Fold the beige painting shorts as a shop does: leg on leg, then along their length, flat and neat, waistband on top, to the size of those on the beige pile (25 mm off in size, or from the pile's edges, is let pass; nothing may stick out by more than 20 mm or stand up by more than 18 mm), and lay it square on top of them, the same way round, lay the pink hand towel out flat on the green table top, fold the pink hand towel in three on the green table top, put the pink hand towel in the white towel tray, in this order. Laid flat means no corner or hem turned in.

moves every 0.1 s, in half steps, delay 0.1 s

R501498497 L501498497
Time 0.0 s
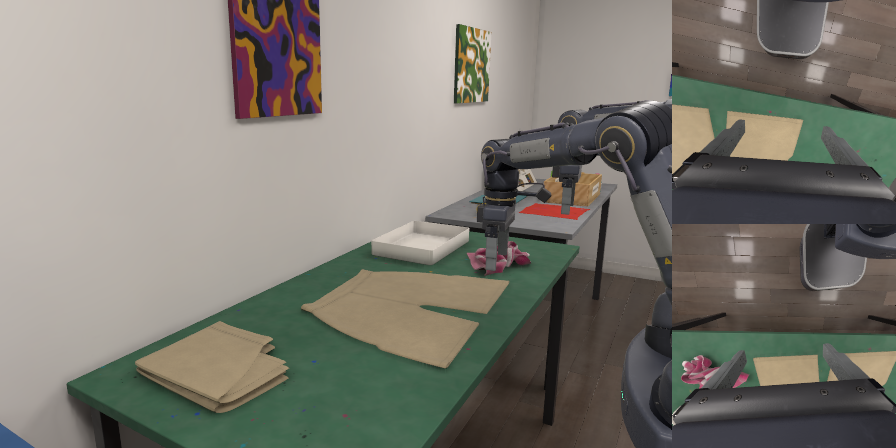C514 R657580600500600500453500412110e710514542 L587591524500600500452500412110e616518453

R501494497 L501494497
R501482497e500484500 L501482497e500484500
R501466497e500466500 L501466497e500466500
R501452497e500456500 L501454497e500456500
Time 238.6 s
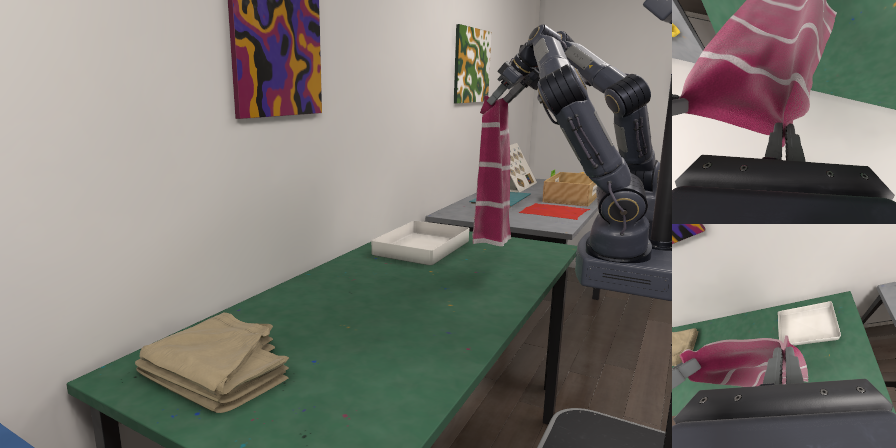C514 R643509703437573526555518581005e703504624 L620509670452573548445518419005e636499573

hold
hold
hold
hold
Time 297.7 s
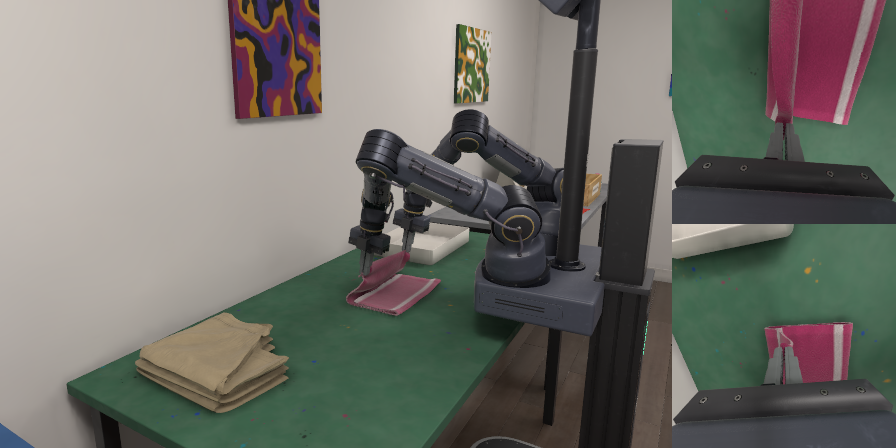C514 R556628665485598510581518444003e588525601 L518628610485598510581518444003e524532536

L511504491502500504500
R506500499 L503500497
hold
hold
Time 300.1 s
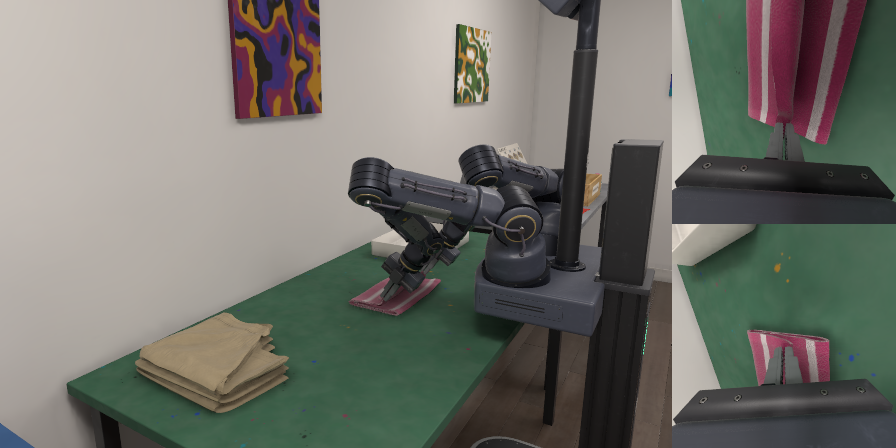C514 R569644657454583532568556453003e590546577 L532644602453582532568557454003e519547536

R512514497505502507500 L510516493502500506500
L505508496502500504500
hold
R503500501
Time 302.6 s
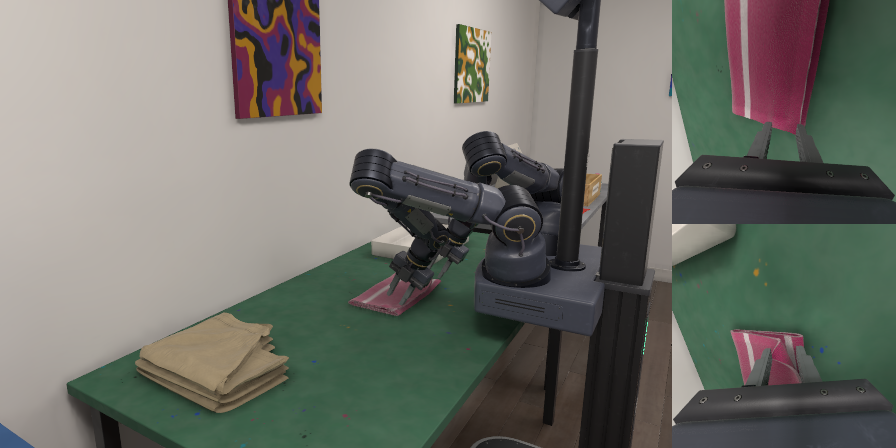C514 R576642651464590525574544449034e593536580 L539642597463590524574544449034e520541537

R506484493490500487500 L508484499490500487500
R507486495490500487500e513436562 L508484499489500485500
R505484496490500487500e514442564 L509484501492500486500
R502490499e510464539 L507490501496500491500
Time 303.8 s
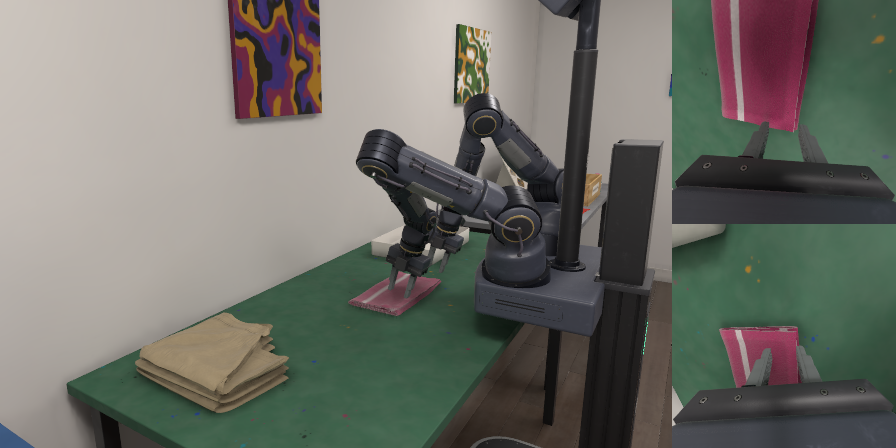C514 R576639649479597514580525445035e596515600 L542638598479597514580525445042e524533537

R490518487494500492508 L508518514492500492508
R492520491493500490500 L507520510494500492500
R497520493493500490500 L505520507494500492500
R500520496495500493500e482518510 L503520503494500492500
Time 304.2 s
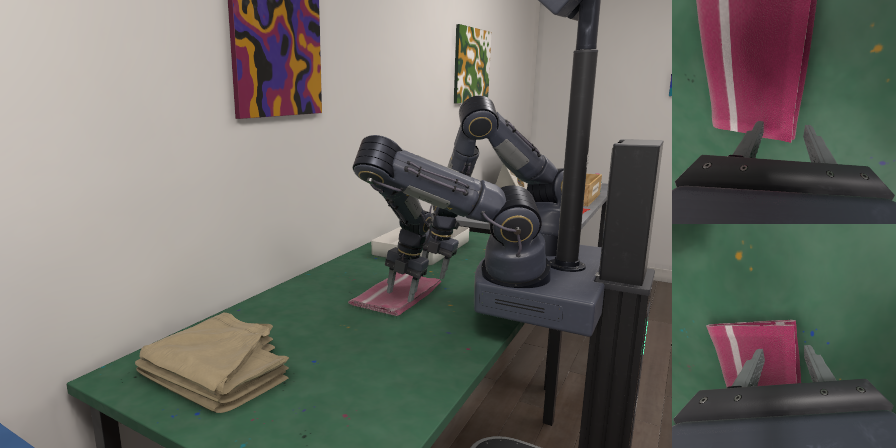C514 R574643646486598510581517444057e594517602 L543643601485598510581518444057e522536542

R502522499496500495500 L503520501
R502522499497500497500 L504522500498500496500
R503518501497500497500 L502518499498500496500
R502512499 L502512499
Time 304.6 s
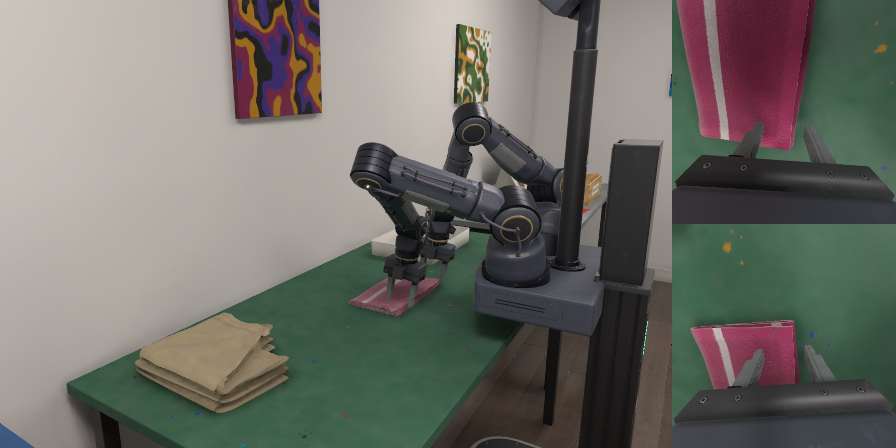C514 R573647646491599507582512444057e590521604 L543647601490599507582512444057e521540543

R502510499 L503508501497500499500
L503504501
L502500499500500500500
hold
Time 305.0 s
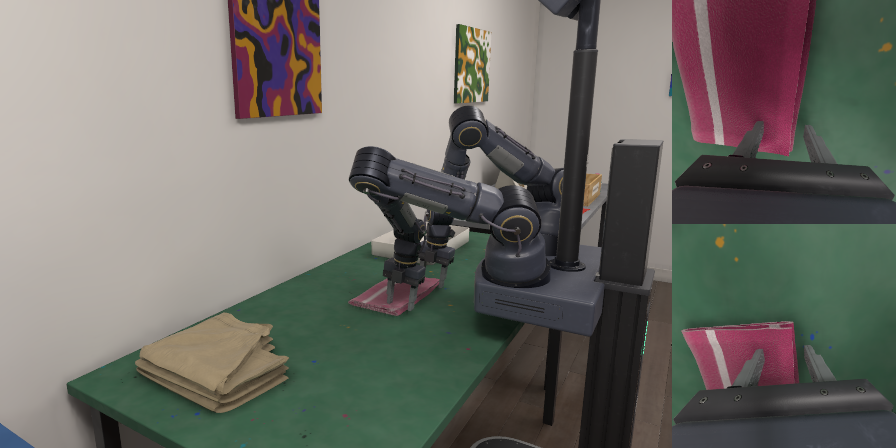C514 R573650645491599506582511444057e588523605 L543650602491599505582510444057e520542545

hold
R503500501 L503500501
L503502501
R503502501 L503502501
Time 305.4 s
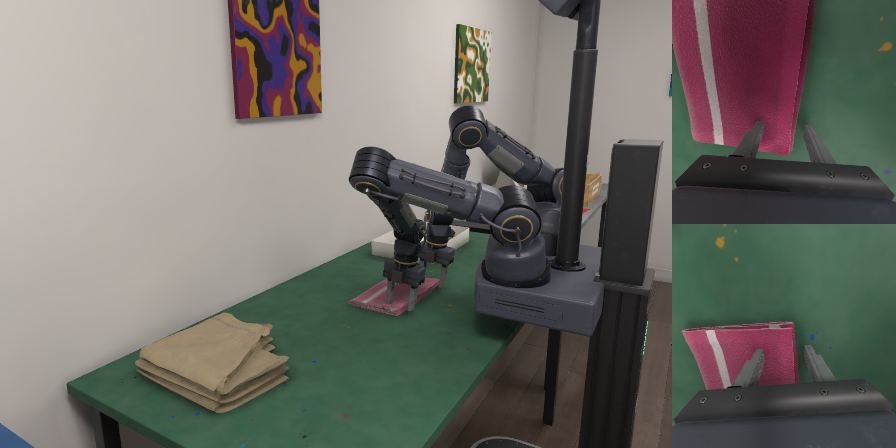C514 R573650646491599506582511444057e588523605 L543650601491599506582511444057e520542544

R503504501 L500504500
R503504501 L500504500
R502504499 L503504501
R502504499 L503504501
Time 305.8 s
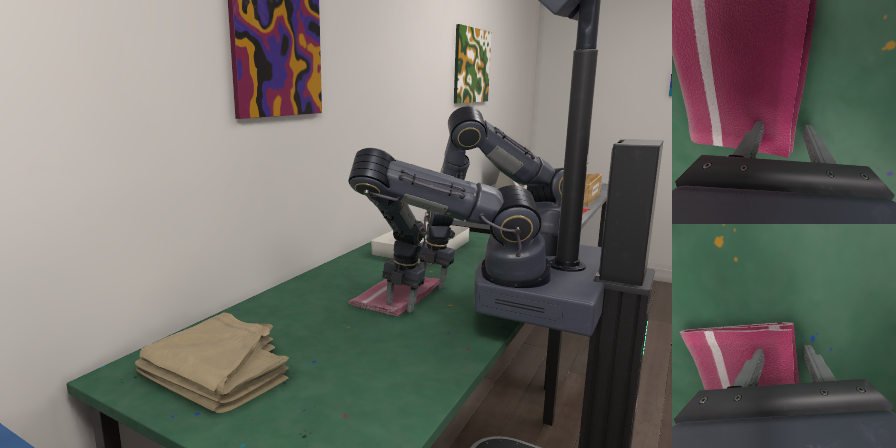C514 R573651646491599506582511444057e588523606 L543651601491599506582511444057e520543544

R501504502
R501504502 L503502501
L503502501
R502502499
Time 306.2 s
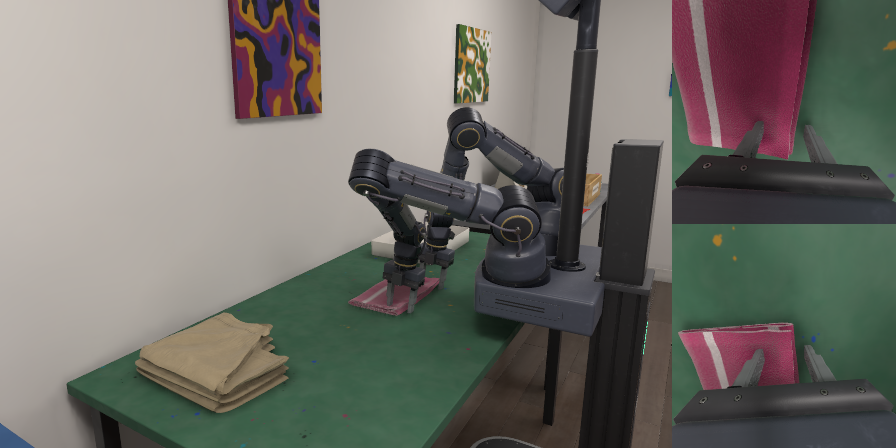C514 R573651646491599506582511444057e587524606 L543652602491599506582511444057e520544545

L502502499
R503502501
L503502501
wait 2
R502502499499500498496 L502502499500500500496
hold
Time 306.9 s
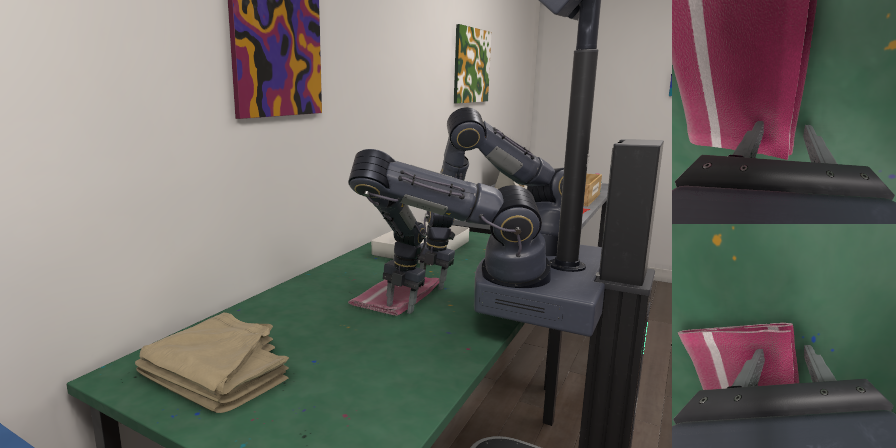C514 R573652646491599506582511444057e587524606 L543652602491599506582511444057e520544545

R503504501
hold
L503504501
hold
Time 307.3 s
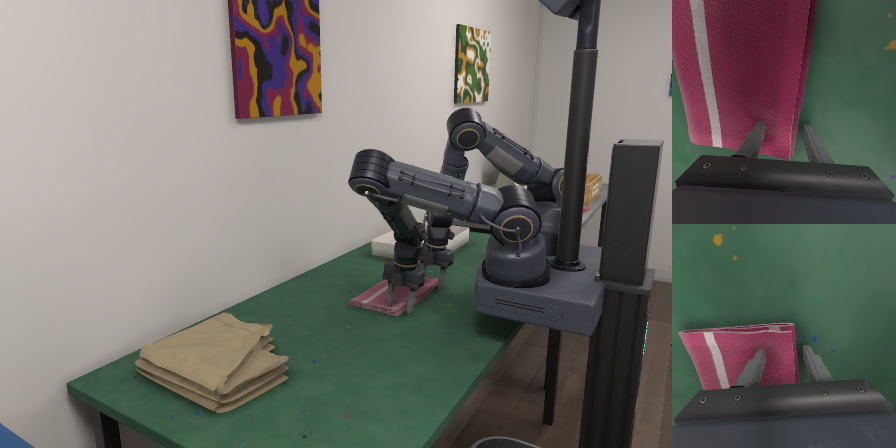C514 R573652646491599506582511444053e587524606 L543652602490599506582512444053e520544545

R502502499500500500495 L502502499499500498495
L501502502
R501504502499500498495 L501502502499500498495
R499504503 L499502503500500500500
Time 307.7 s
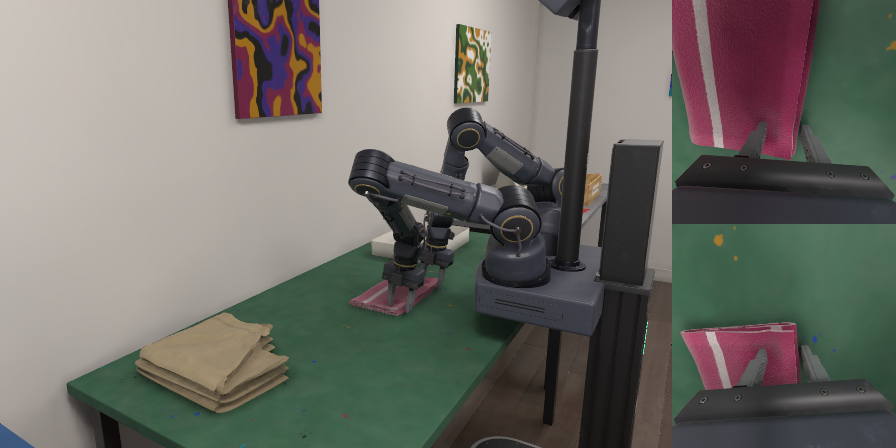C514 R573652646491599507582511444044e587524606 L542652602490599507582512444044e519544545

R499504503500500500494 L499504503500500500494
R497504503501500502500 L497504503501500502500
R497504503501500502494 L497502503501500502494
R497502503501500502500 L495502504501500502500
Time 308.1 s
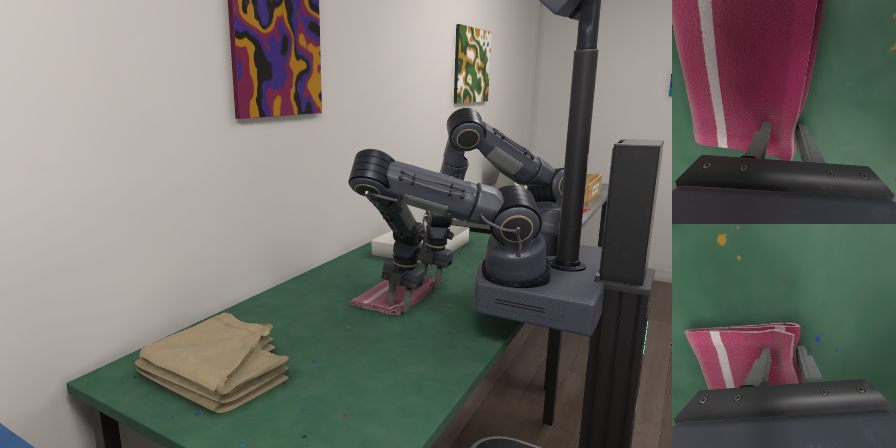C514 R572652647490599507582512444032e587525606 L541652603489599507582513444033e520544545

R499502503501500502495 L497504503501500502494
R497504503502500504500 L497502503502500504500
R497504503502500504494 L497502503502500504495
R495502504503500503500 L495504504502500504500
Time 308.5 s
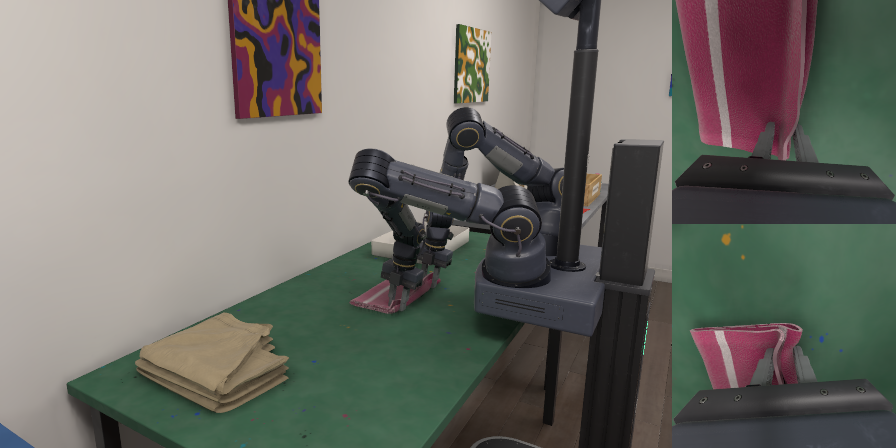C514 R571652647488599509581515444023e587524607 L540651603487599509581516444022e520544545

R497502503504500505494 L497502503502500504494
R497504503504500505500 L496502502504500505500
R498502505502498506494 L496504502504500505494
R497502503 L496502502502500504500
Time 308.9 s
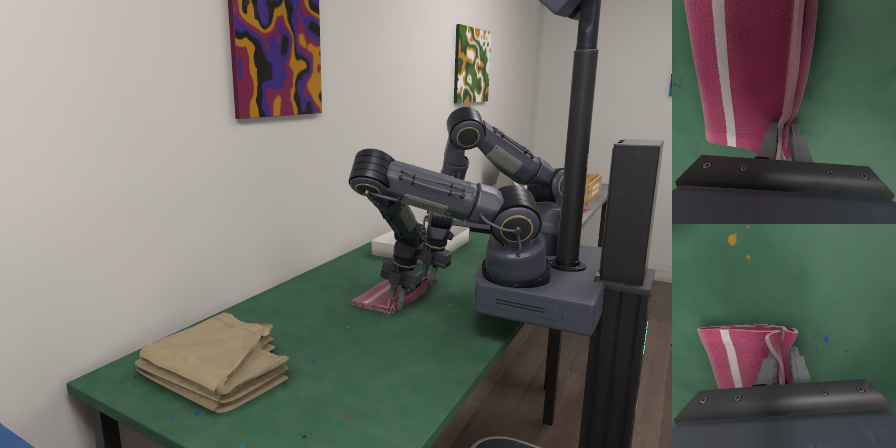C514 R570651648484598511581519444014e587524608 L540651604484598511581520444014e520544545

R499504503500500500496 L495502504501500502496
R498502505 L495502504
R497502503500500500496 L496502502498498501496
R499504503 L496502502
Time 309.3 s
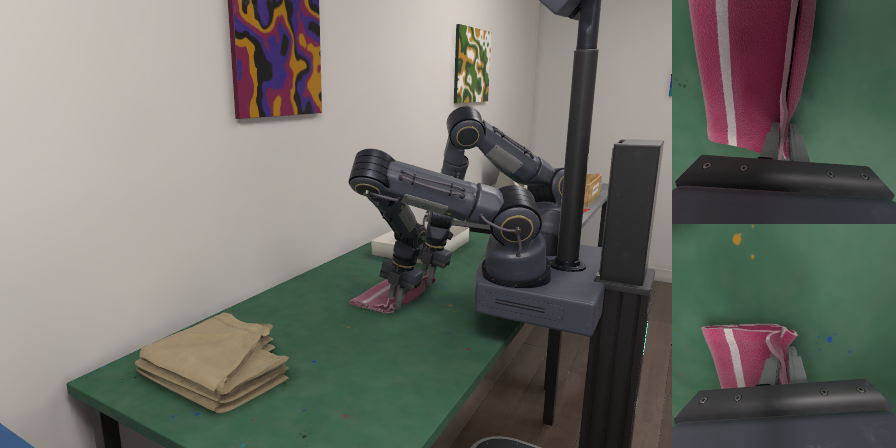C514 R569651649483598511581520445010e587523608 L539651604483598512580521444010e520544545

R503504501500500500497 L498502501500500500500
hold
L500504500500500500497
hold
hold
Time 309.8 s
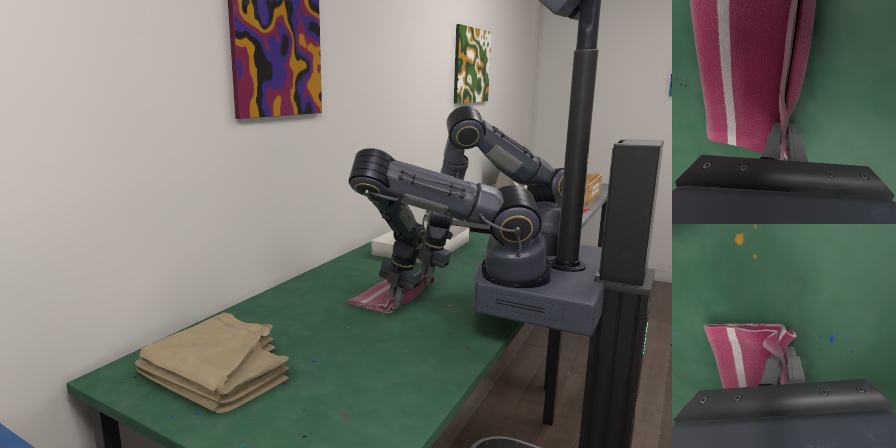C514 R568651649483598512581521445009e587523608 L538651605483598512581521445009e520544545

L502502499
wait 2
R504500500 L500498500500500500497
R503494501499500498500 L500492500499500498504
R503488501498500496497 L500486500
R501480502 L498480501497500499504
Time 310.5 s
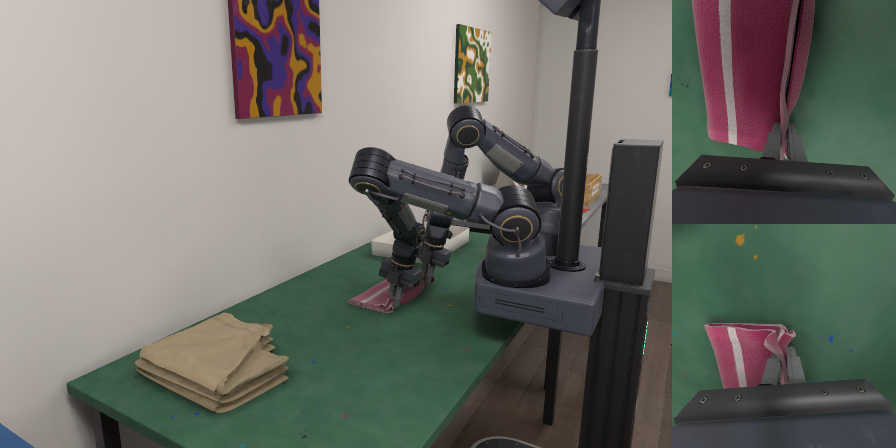C514 R568650649484598511581520445008e588523609 L538650605483598512581520444008e520543545

R499472503499500498500 L498472501497498497500
R500470504498500496500 L497470503497498497500
R497470503497500497500 L497470503497500497500
R495470504496500495500 L495468504498500494500
